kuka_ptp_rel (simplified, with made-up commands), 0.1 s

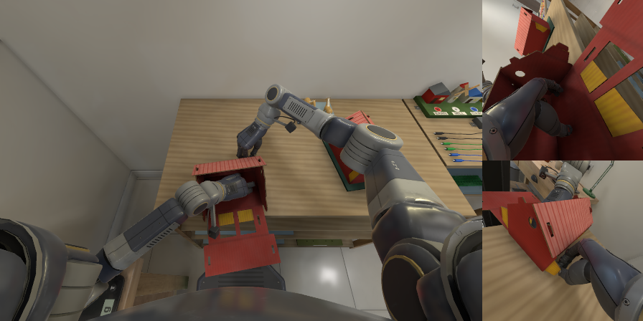R joints 11 67 -83 40 110 -87 -94, 489 -34 905, -15 -2 -99, -51 86 6, 0, tips 14 45 122, 21 52 123, 6 61 125, -10 40 66, -21 39 60. L joints 82 26 -127 110 19 -48 -33, 372 21 866, 41 6 -91, -25 97 -5, 76, tips 7 -7 124, 21 -99 125, 6 -96 125, -10 -40 64, -21 -39 59. Torso joints 662. Base. Head 0 58. Camera 100 1 1509, 53 0 -85, 0 -100 0

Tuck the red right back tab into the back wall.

R: PTP_REL {A1 -0.07, A2 0.07, A3 -0.01, A4 -0.43, A5 -0.16, A6 -0.78, A7 -1.31}
R: SET_thumb({thumb_x 1.6, thumb_y -1.7, thumb_z 0.1})
L: GRIP(82.0)
